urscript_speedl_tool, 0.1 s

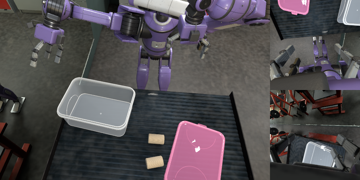R -402 639 602, -37 79 -49, 14 57 81, 128. L 214 600 626, -1 100 -2, -100 -1 -4, 128. Camera 932, 0 81 58, 100 0 0

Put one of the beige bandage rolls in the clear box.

speedl(in_tool([0.000, 0.000, 0.000, 0.00, 0.00, 0.00]), a=5) # right
rq_move(0) # right
speedl(in_tool([0.173, 0.082, 0.134, -0.09, 0.16, -0.89]), a=5) # left
rq_move(80) # left
